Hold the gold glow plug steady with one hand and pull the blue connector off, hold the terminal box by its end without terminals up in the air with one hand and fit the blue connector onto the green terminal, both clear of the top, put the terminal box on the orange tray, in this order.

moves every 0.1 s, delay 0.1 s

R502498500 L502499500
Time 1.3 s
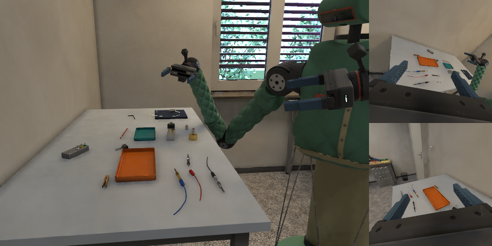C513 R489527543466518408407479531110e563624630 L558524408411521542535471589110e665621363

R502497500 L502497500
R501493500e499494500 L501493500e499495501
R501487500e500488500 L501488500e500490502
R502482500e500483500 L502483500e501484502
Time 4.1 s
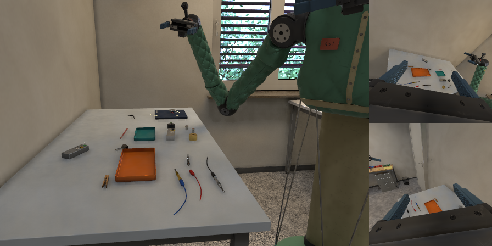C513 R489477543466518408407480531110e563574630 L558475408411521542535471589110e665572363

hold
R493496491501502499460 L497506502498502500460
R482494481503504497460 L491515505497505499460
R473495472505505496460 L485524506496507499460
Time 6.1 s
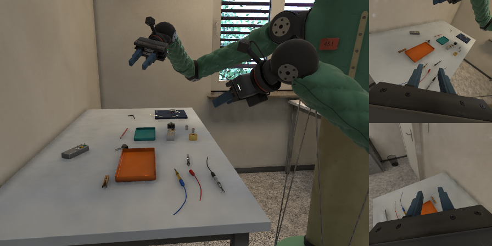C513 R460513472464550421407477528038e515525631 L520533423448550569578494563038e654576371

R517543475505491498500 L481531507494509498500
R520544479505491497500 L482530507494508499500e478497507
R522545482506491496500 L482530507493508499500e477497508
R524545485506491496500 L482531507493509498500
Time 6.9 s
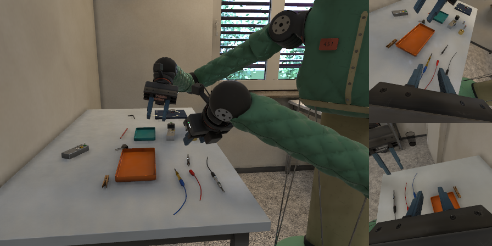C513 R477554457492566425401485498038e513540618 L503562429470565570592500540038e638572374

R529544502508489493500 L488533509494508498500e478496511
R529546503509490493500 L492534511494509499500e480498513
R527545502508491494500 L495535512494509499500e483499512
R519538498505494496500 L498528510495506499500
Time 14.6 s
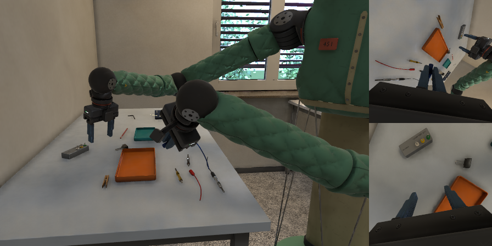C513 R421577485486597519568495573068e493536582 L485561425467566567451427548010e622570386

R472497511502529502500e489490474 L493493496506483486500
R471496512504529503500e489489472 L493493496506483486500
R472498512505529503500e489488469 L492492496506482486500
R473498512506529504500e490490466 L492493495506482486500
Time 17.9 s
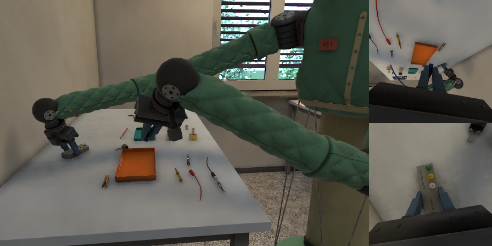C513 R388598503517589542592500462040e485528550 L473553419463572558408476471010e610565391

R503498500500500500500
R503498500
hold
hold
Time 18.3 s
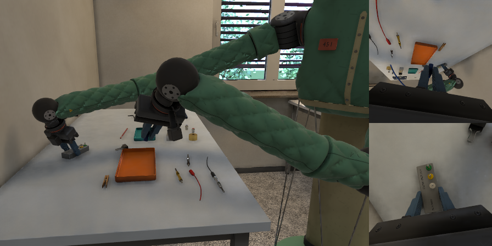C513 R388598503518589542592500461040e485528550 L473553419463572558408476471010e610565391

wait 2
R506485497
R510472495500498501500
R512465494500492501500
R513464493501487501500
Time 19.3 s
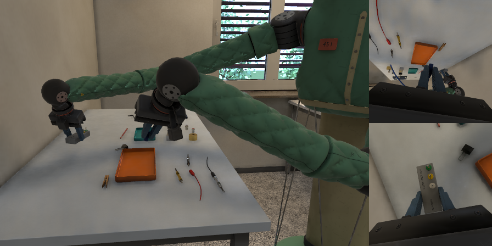C513 R396580498503589546599504486040e484524563 L473553419462572558408476471010e610565391

R520489487501482502500e498492506
R521491485501482502500e498491505
R522493485501483502500
R523496485502482502500
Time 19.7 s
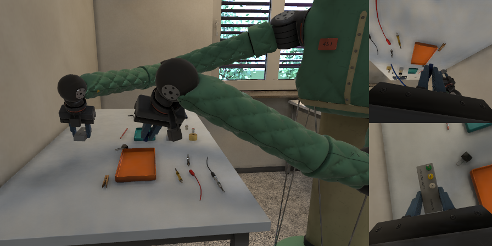C513 R404576492488588547599507513040e484521571 L473553419463572558408476471010e610565391

R522497485502482502500
R522497484501482502500
R522497484501482502500
R522496484501482502500
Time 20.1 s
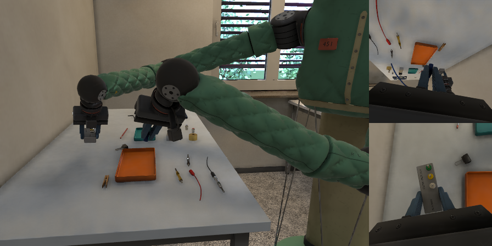C513 R413576485473586543591509539040e485521575 L473553419463572558408476471010e610565391

R522496483501482502500
R522497483501483502500
R523497483501482502500
R523497483502482502500
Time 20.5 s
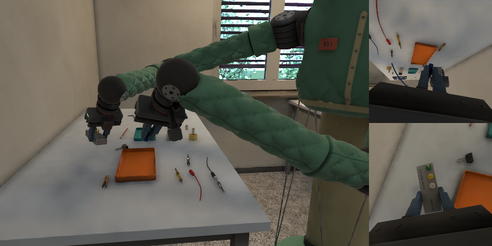C513 R422575478459584535577511563040e485520578 L473553419463572558408476471010e610565391

R522497484501482503500
R522496483501483502500
R523497483501483502500
R524497482501482502500
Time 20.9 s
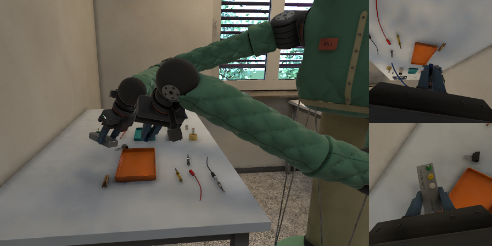C513 R431575471448582524557512581040e486519581 L473553419463572558408476471010e610565391

R523497483501482502500
R523496483501482502500e499498498
R524496482501482503500e499499498
R524497482501482503500e499500497
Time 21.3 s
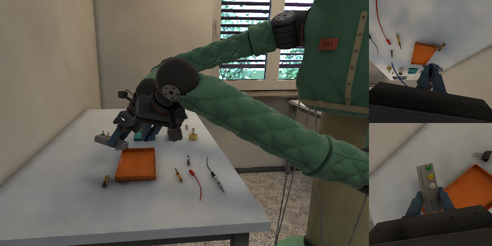C513 R441574463441580510532512594040e486519582 L473553419463572558408476471010e610564391

R524498482502482502500
R524497483502482502500
R525496482501482502500
R525497483501482502500 L501498502
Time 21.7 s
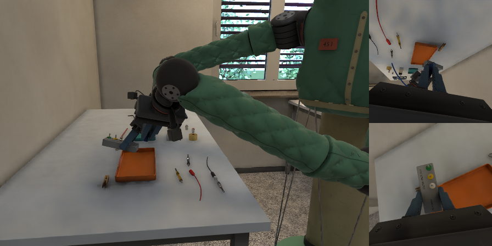C513 R451574455437578495505510599040e486518583 L473553419463572558408476471010e610565391

R525497482501482502500 L498500507
R524497482501482503500 L494502512
R525497482501481502500e499499496 L489504518
R524498483501482502500e498497496 L487504521
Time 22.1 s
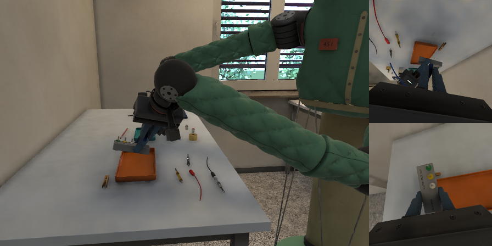C513 R461573447438576480478508597040e486518583 L472554422463572558408476471010e608564393

R521497485500485502500 L489504519
R518497488500488501500 L491503516
R513497492500493501500 L495501510
R510498495500497501500 L498500505
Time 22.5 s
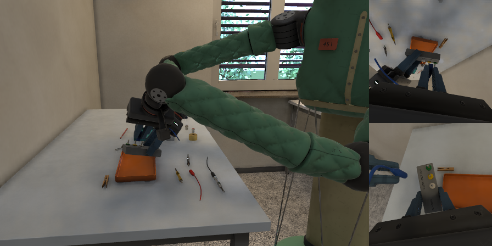C513 R470573440443575467456506590040e485517583 L466557430463572558408476471010e604564397

R506498497 L500499502e494498507
hold
R501498500500500500500
hold
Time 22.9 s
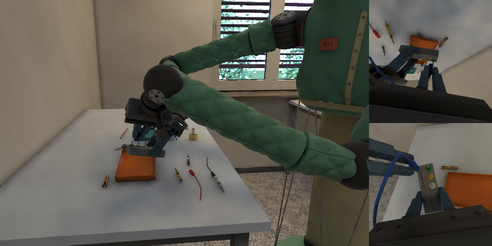C513 R472573439443575465454506588040e485517582 L465557432462572558408476471010e604564399

L501498501
L497499507499504499500
L493499512498508498500
L493498511498507499500
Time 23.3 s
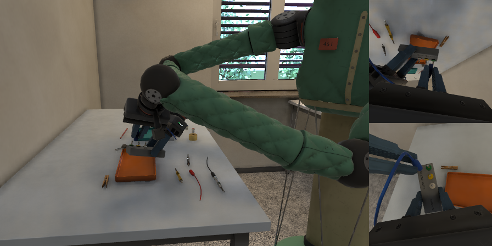C513 R472573439443575465453506588040e485517582 L464557434466573559406476475010e602563400

R501498501 L496498507499504499500
L499499503500502500500
R502497500 L501498501
L502498500
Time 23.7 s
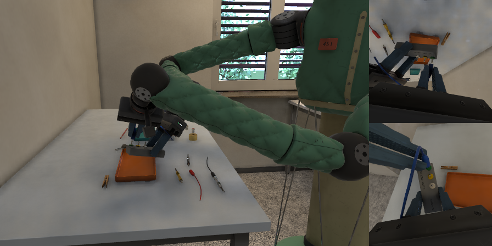C513 R472573439443575465453506588040e485517582 L461558436470574560405477480010e598559401

hold
hold
L500501500
R501498501500498501500 L499504499499502499500
R500498505502489502500 L499508498498511497500
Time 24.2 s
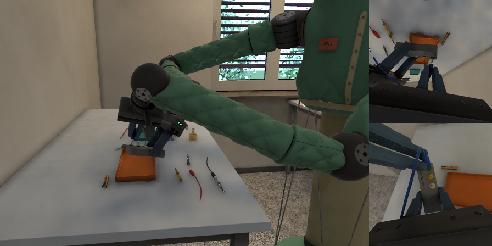C513 R472573439443575465453506588040e485517582 L461558436470574560405477480010e598559401

R498498509504480504500 L499509498496520496500
R496497510504476505500 L501509502495523495500
R495496510504475505500 L504508505495524494500
R494493509503476506500e502480520 L505506506495525495500e469453501
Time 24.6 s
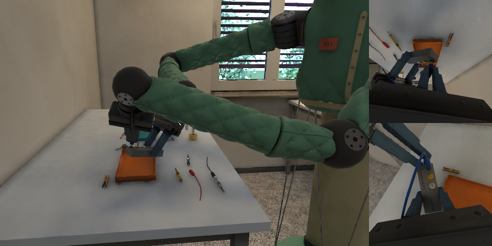C513 R470574442451575456433499574040e487513590 L460562436489578562402482506011e590549401

R493491505503479506500 L504505506495522497500e472452498
R499490498500495503500 L505504503498505499500e490480496
R506491491495514500500 L506505502502486500500
R508492486494523499500 L507506500504476501500
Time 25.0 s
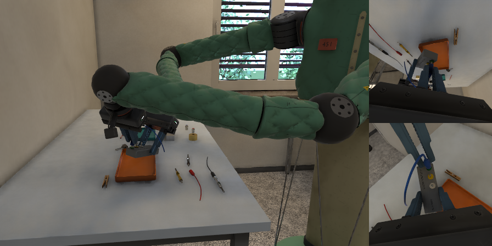C513 R468575446460576449417494556040e487506596 L461562437507581558405487530011e583536398

R505491487493525499500 L506505501505475502500
R504491488493525498500 L506505502505475502500
R502492489494522499500 L506506502504479501500
R497492496497505503500e499504491 L505506502502497498500
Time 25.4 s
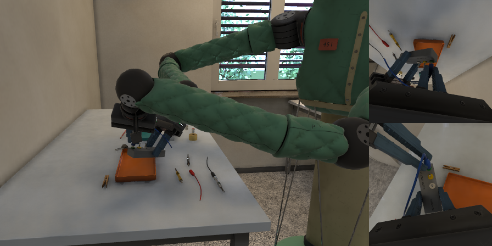C513 R472574441449577461442502581040e486515587 L461562436481577561402482493011e595549392

R493493505500486506500e501488514 L503506503498516495500
R490492509502478507500e502482523 L502505505495524495500
R491492508503476507500 L503505504494526496500
R491490507503475507500 L503504503495526496500
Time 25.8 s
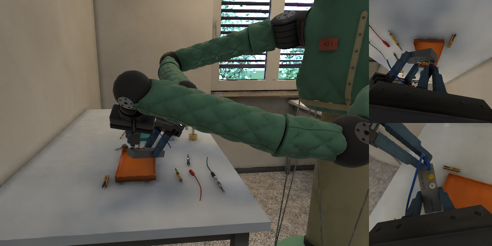C513 R471575443452576457433500574040e486512590 L461563437490577563401484504011e591545394

R492490506502479506500 L502504505496523497500
R498490499498496503500 L503504504498505499500e488483505
R505491492495514500500 L505504503501486500500e510508490
R508491487494523499500 L507505500504477501500
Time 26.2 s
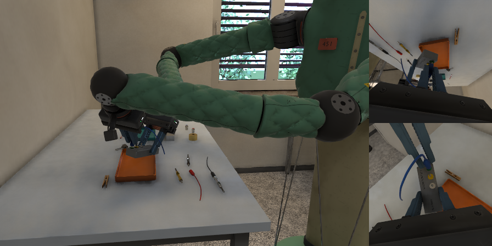C513 R468575445460576449417494556040e487507596 L460563437508580559405487529011e583533396

R506491488493525499500e496518473 L506505501504475501500
R504492488493526499500 L506506502504474501500
R502491488494523499500 L506506501504478501500
R498492496497505502500 L505506501502497498500
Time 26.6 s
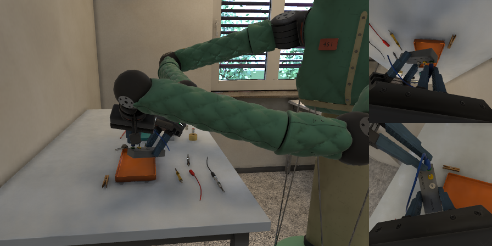C513 R472574441448576461442502581040e486514587 L461563437482577562402483493011e595546389

R493493505500486506500 L503506503498516496500
R490493510502477507500 L502505505496524496500
R491492508503476507500e502483520 L503505504495525496500
R491491507503475508500e501479517 L503504503495526497500
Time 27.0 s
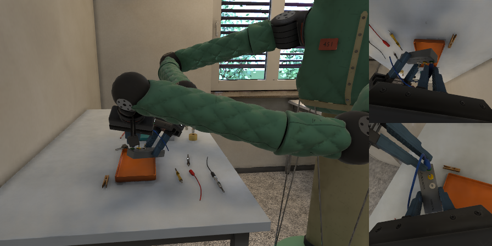C513 R471575442452576457433500574040e487513590 L461564436491577564401485504011e591542390

R492490506502479506500e502484516 L502503505496523498500
R498490499499496503500e500498502 L504504504498506499500
R505491492495514500500e498513486 L505504503501486500500
R508492488494523499500e496518477 L506506501503477501500
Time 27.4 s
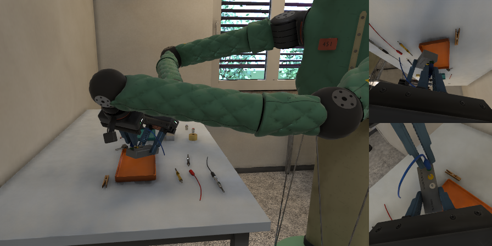C513 R468575445460576449417494556040e487506596 L460563436509579560405488529011e583532395

R506492488493526499500 L506506502504474501500
R504491487492525499500 L506505501504475500500e523531497
R502492488493522499500 L506506500503478500500
R497492496497505503500 L505506501501496498500
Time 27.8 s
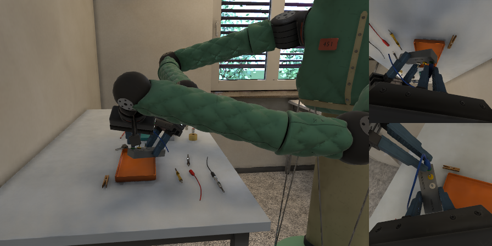C513 R472574441449576461442502581040e486514587 L461564436484576563401485493011e595545389

R493493505501487506500 L504506503499516496500
R490492510502478507500 L502505505497525496500
R490491508502476507500 L503504504496526497500
R491491506503476507500e501481517 L503504503496526498500
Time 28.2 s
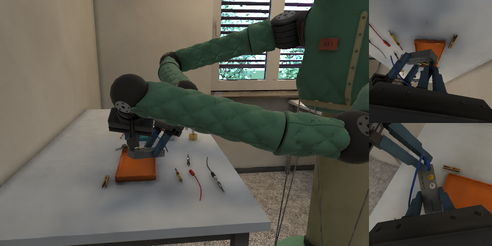C513 R471575443452576457433500574040e487512590 L461564436492576565401486504011e591542391

R491490506502479507500 L503504505496523498500
R498490499498496503500 L504503504498505499500
R505491492495514500500 L505504503501486499500
R508492487494523499500 L507505501503477500500
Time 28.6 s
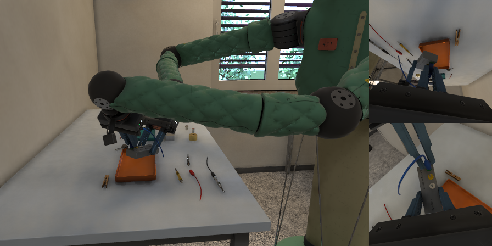C513 R468574445460576449417494556040e487506596 L460564436509579561405488529011e583532395

R506492488493526499500 L506505502503475500500e522531495
R504492488493526499500 L506505502503474500500
R501492489494522499500e497517472 L506506500503478500500
R497493496497505502500e498502491 L505506501501496499500
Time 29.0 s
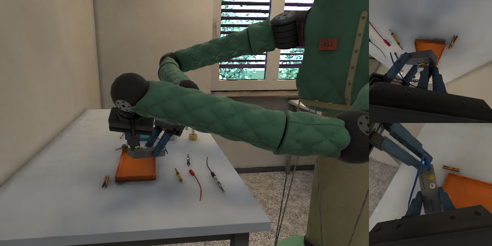C513 R472574441448576461441502581040e486515587 L461564436485576563401487493011e594545389

R492493505500487506500 L503505503499515497500
R490492510502479507500 L503505505497524496500
R491491508503476507500 L503504504496526498500
R490491506503475507500 L503503503496527499500
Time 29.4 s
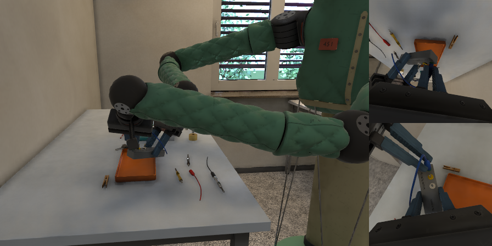C513 R471575443452576457433500574040e486512590 L461565436493575565401488503011e591541391

R491491506502478507500 L503503504496525499500
R495490503500486505500 L501497501498516499500
L500493496
L501493495
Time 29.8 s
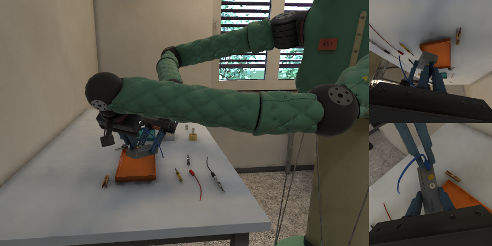C513 R468574446461576448415492552040e488506598 L460564436513577562407489534011e580529397

R502496501 L501495498
L501496500499500501500
Re499500497 L502497499
hold
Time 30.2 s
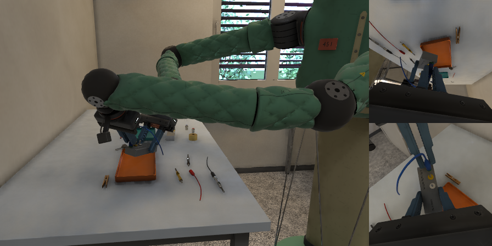C513 R467573445461575446414491550040e488506598 L460562436515578561407489536011e579527398

hold
hold
hold
L501498499500500500515
hold
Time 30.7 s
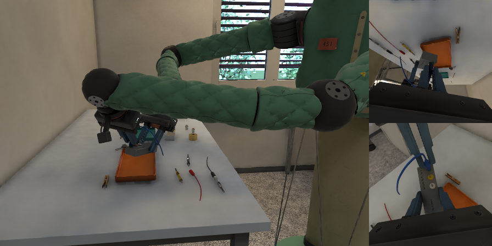C513 R467573445461575446414491550040e488505598 L460562435515578561408489537011e579527397

L502497499
R502498501 L502497500500500501500
L501494497
L500487491
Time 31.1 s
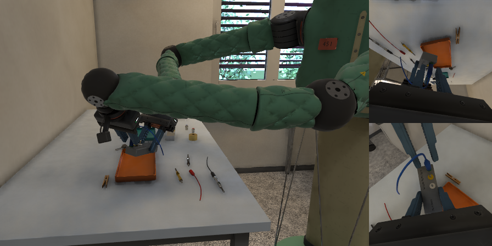C513 R467573445461575446414491550040e488505598 L460562435515578561408489537026e579527397

R500500505501499500500 L498479484
R496504515502496498500 L497473477
R492508526503493496500 L496473472
R489512536504491495500 L495476467
